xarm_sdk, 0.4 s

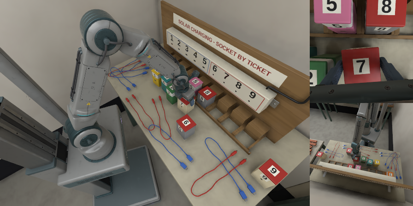R 541 121 86, 24 10 -97, 41 -91 0, 79. Base. Camera 314 -368 784, 7 60 -80, 96 -25 -10
arm.set_servo_cartesian([541.0, 120.7, 86.4, 179.9, -15.0, 24.3])
arm.set_gripper_position(610)
base.move(0.0, 0.0, 0.0)

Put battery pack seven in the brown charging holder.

arm.set_servo_cartesian([541.0, 120.7, 86.1, 179.9, -15.0, 24.2])
arm.set_gripper_position(456)
